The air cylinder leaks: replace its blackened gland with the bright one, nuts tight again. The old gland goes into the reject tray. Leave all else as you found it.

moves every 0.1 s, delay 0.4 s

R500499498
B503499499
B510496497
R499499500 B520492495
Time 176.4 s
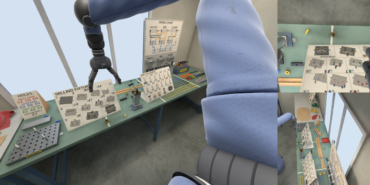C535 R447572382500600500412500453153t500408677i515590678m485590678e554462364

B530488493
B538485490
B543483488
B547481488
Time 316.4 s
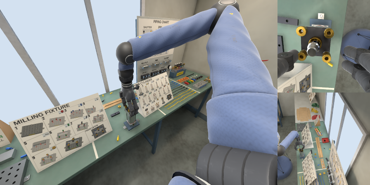C535 R488610369499600500558500418079t500447677i515548678m485548678e595493377

R456498484501500499500e457491511
R453498469e454490510
R457497465t500499500i500492500e458492507
R481498463i500491500m500490500e483496502
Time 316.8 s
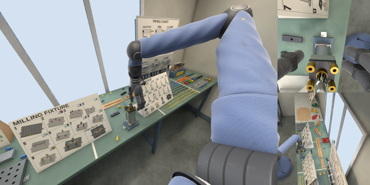C535 R490610382500600499557499418077t500452677i515548678m485553678e591493377

R511499465i500494500e514501497
R535498488i500496499m500499500e540508494
R544498514e553515492
R548500528i500501500e555519491
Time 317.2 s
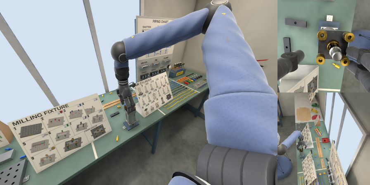C535 R474609370501600500558500419079t500451677i515554679m485550678e575488380

R542500530t500509500e548518491
R516499534t500506500e517509498
R487499531t500510500
R465498509t500502500
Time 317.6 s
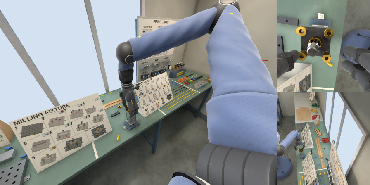C535 R488609369500600500558500419079t500447677i515547678m485548678e594492376

R456498484t500499500e457491511
R453498470e454489509
R456498465e458491507
R481498463i500492500m500490500e483496502
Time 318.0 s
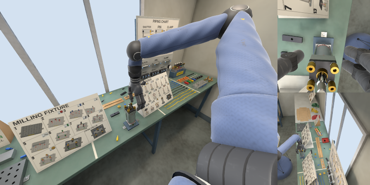C535 R490610381500600499558499418077t500452677i515548678m485553678e591493378

R512499465e514501497
R535498488m500499500e541508494
R544498514i500499500e553515492
R548500529e555519491
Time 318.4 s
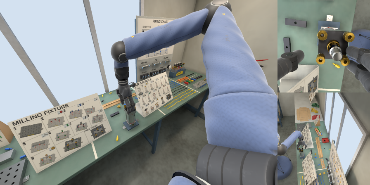C535 R473610370501600500558500419079t500451677i515554678m485550678e575488380

R542500530t500509500e548518491
R516498534e518509498
R487499531t500509500e487502506
R465499509t500502500e464494511
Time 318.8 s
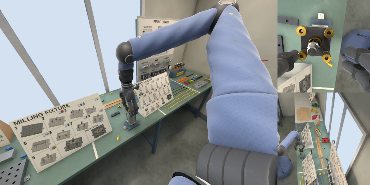C535 R488610369500600500558500419079t500446677i515548678m485548678e595493377

R456499484t500499500e457491511
R453498470m500491500e455490509
R457498465e459492507
R482497463i500492500e483496502
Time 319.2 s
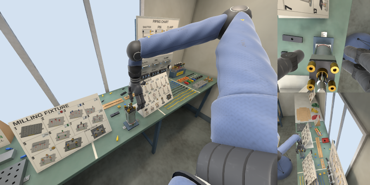C535 R490610381500600499558499418077t500452677i515548678m485553678e591494378

R511498465e514501497
R534499488m500499500e540509494
R543498514i500500499e553515492
R548499529e556519491
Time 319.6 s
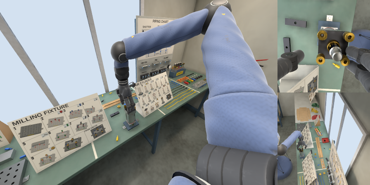C535 R474610370501600500558500419079t500451677i515554679m485550678e575489380

R545500528t500509500i500501500e551518490
R528499517
R511499504t500510499
Rt500502500
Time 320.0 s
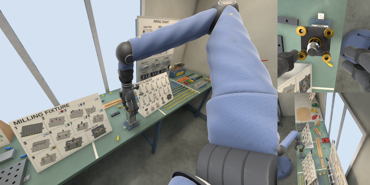C535 R487609369500600500558500419079t500446677i515547678m485548678e595493377

Rt500499500
R498499502
R489499516
R477499525
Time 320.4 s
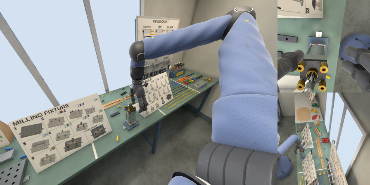C535 R496610375499600500558500418074t500452676i515548678m485548678e601495375

R464499508e466494510
R457498483e459489509
R453497469e455489509
R456497465e459492507
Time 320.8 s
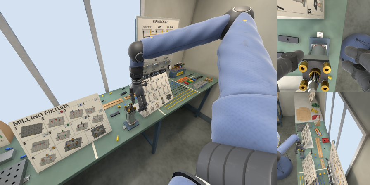C535 R493610379500600500558500418075t500451677i515548678m485548678e596496377

R481498463i500492499m500490499e484496502
R512499465e515502497
R535498488m500499500e541509494
R544498513i500499500e553515492
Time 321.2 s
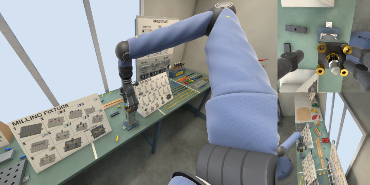C535 R476610373501600500558500419081t500450677i515552678m485556679e576490380

R547499528e555518490
R542500530t500509500i500501501e548518490
R516499534t500506500e518510498
R488499531t500509499e488502507
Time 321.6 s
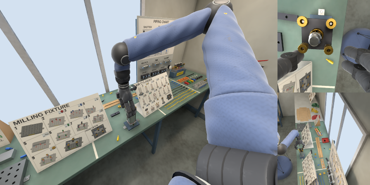C535 R482609366500600501558501419084t500442677i515548677m485548678e589491378

R465499509t500502500e465494511
R457499483t500499500e458491510
R454498470m500491500e455490509
R457497466i500492499e459492508
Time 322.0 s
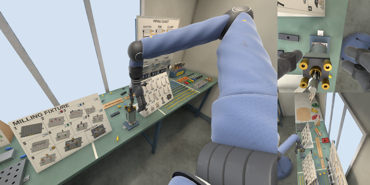C535 R493609379499600499558500418076t500450677i515549678m485548678e596495377

R481497463i500492499e483496503
R511499465e514501497
R534498488i500496500m500499500e540508493
R544499514e553515492
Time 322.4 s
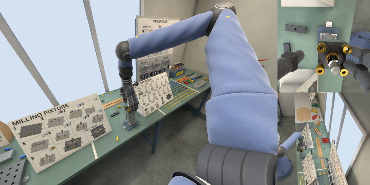C535 R477610373501600500558500419081t500451677i515552678m485556678e577490381

R548499528i500501501e556518490
R543500530t500509500e549518490
R516499533t500506500e518511498
R488498531t500510500e488502506
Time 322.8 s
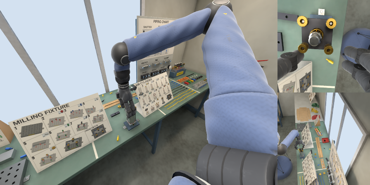C535 R482609366500600501558501419084t500442677i515547678m485548678e589492379

R465498510t500502500e465494511
R456499484t500499500e457491511
R453498470e454490510
R457498465i500492499e459492507
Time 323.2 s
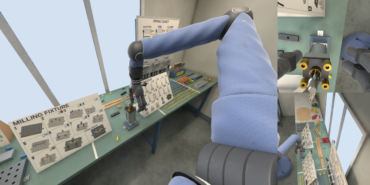C535 R493609379499600499558500418076t500450677i515549679m485548678e596496377

R482498463i500492499m500490499e484496502
R512499465e515502497
R534498488m500499500e541509494
R544499514i500499500e553515492
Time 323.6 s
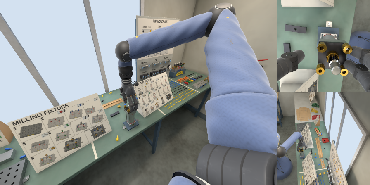C535 R476609373501600500558500419081t500451677i515552679m485556679e576490381

R548499529e556518490
R542499530t500509499i500501500e549519491
R516499533t500506500e518510498
R488499532t500509500e488501506
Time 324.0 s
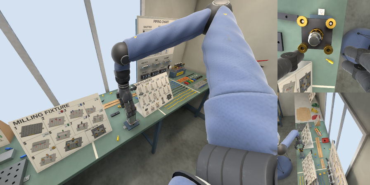C535 R482609365499600501558501419084t500442677i515548678m485548678e589492379

R465499510t500502500e465494511
R456499483t500499500e457491511
R453498469m500491500e454489509
R457497466i500492500
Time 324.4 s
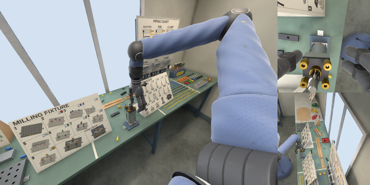C535 R493609379499600499558500418075t500450677i515548678m485548678e596496377

R482498463i500492500m500490500
R512499465
R535498488m500499500e540507493
R544498514i500499500e552513491
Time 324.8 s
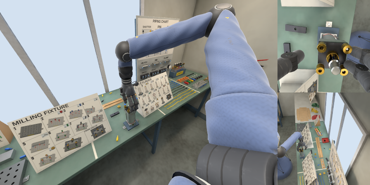C535 R476609373500600500558500419081t500451677i515552678m485556678e576491381

R548499529i500501500e556517490
R542499531t500510500i500501500e549518490
R516499534t500506500e518510497
R487499531t500509500e488502506
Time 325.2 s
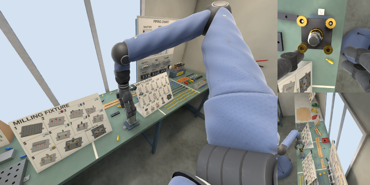C535 R482609365499600501558501419084t500441677i515547678m485548678e589493379

R465499509t500501500e465494511
R456499483e457490511
R454498470t500499500m500491499e455490510
R457497466i500492500e459492507
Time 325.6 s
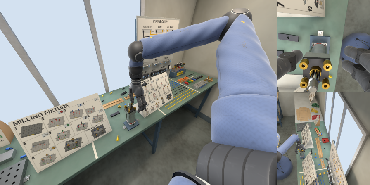C535 R493609379499600499558500418075t500451677i515548678m485548678e596496377

R482498463i500492500e483496502
R512499465i500494500m500495500e514502497
R534498488m500499501e540509494
R543499514i500499500e552515492
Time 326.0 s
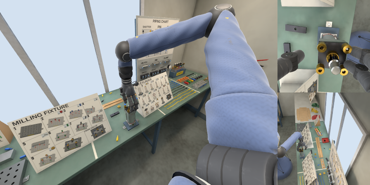C535 R477610373501600500558500419080t500451677i515552678m485556678e577491381

R548499529e556518490
R543499531t500509500i500501500e550518490
R517499534e518510498
R487499531t500509500e488502506
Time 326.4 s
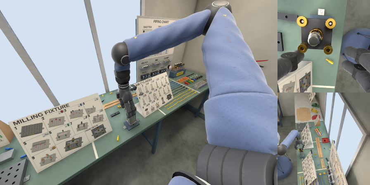C535 R482609365499600501558501419084t500442677i515548678m485548678e589493379

R465499509t500502500e465494511
R456499483t500499500e457491511
R453497470m500491499e454490510
R457497466i500492500e460493508
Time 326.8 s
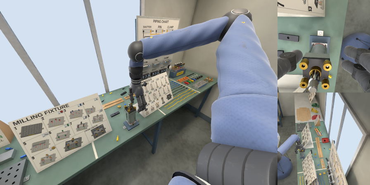C535 R493610379499600499558500418075t500450677i515548678m485548678e596497377

R482498464i500492500e483496502
R512499465i500494500e514501497
R534498488m500499501e540508494
R543498514i500499500e553515492
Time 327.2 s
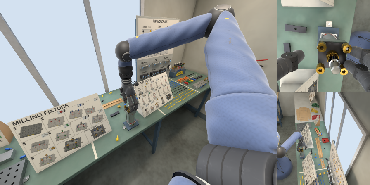C535 R477609373501600500558500419081t500451677i515552678m485555678e577492381

R548500529m500501500e556518490
R545500528t500509500e551518489
R528499517
R511499504t500510499i500501500
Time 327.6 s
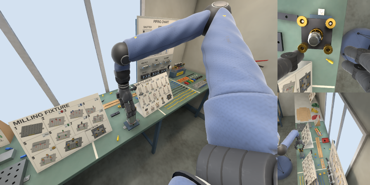C535 R482609366499600501558501419084t500442677i515548678m485548678e589493379

Rt500502500
Rt500499500
R497499502
R489499515
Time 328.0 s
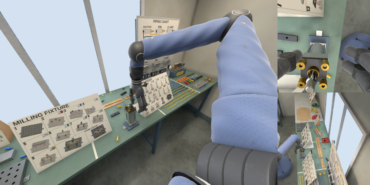C535 R496610375499600499558500418075t500450677i515548678m485548678e601498376

R477498525
R465499509e467494510
R457499483e459489509
R453498469m500490500e455489509
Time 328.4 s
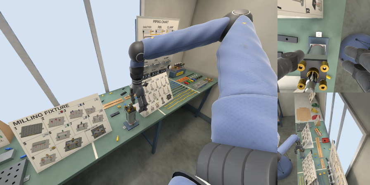C535 R496610376500600500558500418075t500451677i515548678m485549678e600498377

R456497464i500493500e459492508
R481497462i500491500e485497503
R511499465i500494500e515502497
R535499488m500499500e541509493
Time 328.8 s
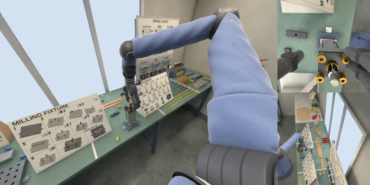C535 R481610376501600499558499419082t500451677i515559678m485552678e582493380

R544498514i500499500e553514491
R548499528e556518490
R542499530t500509500i500501500e549517490
R516499533t500506500e518510498
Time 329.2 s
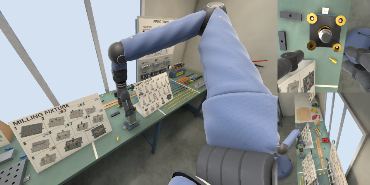C535 R479609363500600501558500419075t500450677i515548678m485548678e584492380

R488499531t500509500e488502506
R465499509t500501500e466495511
R456499483e457491511
R453498469m500491500e454490510
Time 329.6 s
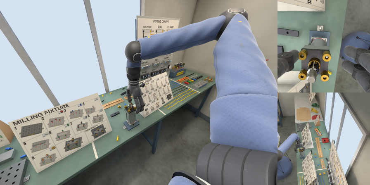C535 R494610375499600499558500419078t500448677i515548678m485548678e600498377

R455497464i500494500e458492508
R480498463i500491500e483496502
R512499465i500494500e514501497
R535498488m500499500e541509494
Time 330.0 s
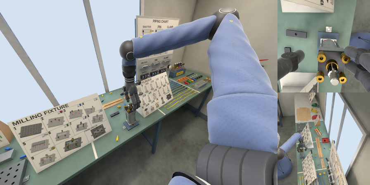C535 R481610377501600499559499419081t500451677i515559678m485551678e582494381

R544498514i500499500e553515492
R548500528e556519490
R542500530t500508500i500501500e549518489
R516499533e518510497
